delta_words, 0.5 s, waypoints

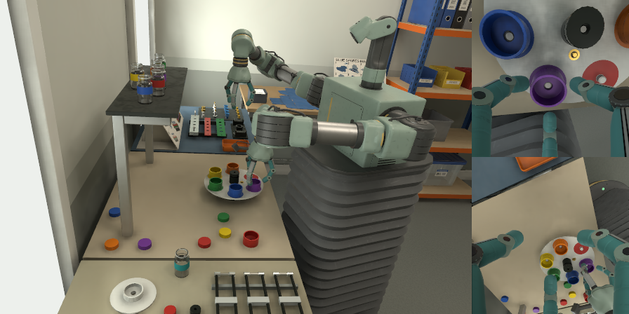R 38 432 1373, 0 100 0, 68 0 -73, 73, tips 0 -44 146, 39 22 146, -38 22 146. L 119 632 1120, -6 100 4, -49 -6 87, 55, tips 0 35 147, 32 -19 147, -29 -18 147. Base. Camera 1539, 3 44 90, 100 -7 0

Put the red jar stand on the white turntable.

R right 0 open 1t500499500i501501500m500500500 L up 43 open 19t500510500i507496500m491495500 B500500500
